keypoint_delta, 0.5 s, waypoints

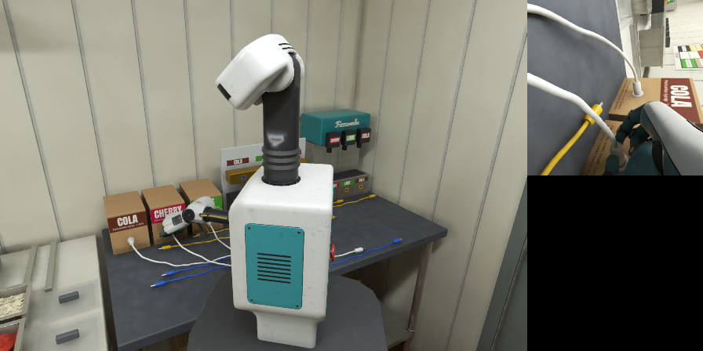R -378 709 1207, -32 73 61, -88 0 -47, 4, tips 19 33 106, 19 59 108, 6 45 63, -10 43 56, -22 42 51. Base. Camera 753, 0 35 94, 100 0 0

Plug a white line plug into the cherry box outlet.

R500499501496502496504502500t501514493i502485492m500500500r500500500l500500500 B500500500
